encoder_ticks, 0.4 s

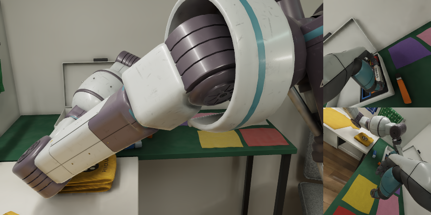R joints 92 69 -63 134 87 -61 -5, 520 -157 165, 0 0 -100, 38 93 0, 57, tips 21 19 153, 30 96 154, 6 96 155. L joints 71 34 -44 112 34 -82 34, 744 89 71, 4 0 -100, -96 29 -4, 43, tips 21 -19 153, 31 -102 155, 6 -62 154. Torso joints 412. Base. Camera -345 500 519, 84 -41 -35, -44 -90 -1
3091,2831,1331,3577,3041,1359,1985,57,21,19,153,30,96,154,6,96,155,2859,2440,1546,3327,2434,1112,2435,43,21,-19,153,31,-102,155,6,-62,154,412,0,0,2048

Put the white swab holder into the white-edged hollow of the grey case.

3091,2831,1331,3577,3041,1359,1985,57,21,19,153,30,96,154,6,96,155,2863,2438,1545,3322,2445,1100,2433,29,22,-25,153,30,-96,154,6,-62,153,412,0,0,2048
